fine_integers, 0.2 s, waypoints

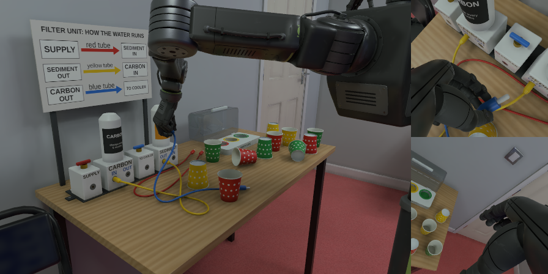R 380 -377 573, 0 0 -100, 100 0 0, 81, tips 13 -10 103, 18 89 104, 3 90 105, -11 90 102, -24 88 86. L 523 347 184, 25 -54 -80, -4 -83 55, 8, tips 12 -29 105, 21 -50 105, 5 -50 105, -8 -36 47, -18 -35 43. Base. Camera -306 743 418, 81 -52 -27, -54 -84 1
38015,-37730,57276,-22203,-22199,2,8060,1253,-1038,10328,1775,8900,10427,331,8963,10528,-1055,8991,10218,-2366,8785,8576,52256,34744,18414,25347,513,3321,829,1199,-2894,10491,2118,-4952,10539,460,-5013,10534,-825,-3629,4710,-1809,-3497,4298,0,0,0

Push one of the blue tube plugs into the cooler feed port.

38014,-37760,57284,-22203,-22199,-3,8060,1252,-1034,10329,1776,8898,10428,330,8961,10529,-1056,8989,10218,-2367,8784,8577,52735,36503,12770,24994,2414,3947,0,1593,-5279,9497,1809,-3692,10049,428,-3853,9973,-834,-3651,4700,-1754,-3423,4375,-21,2,0
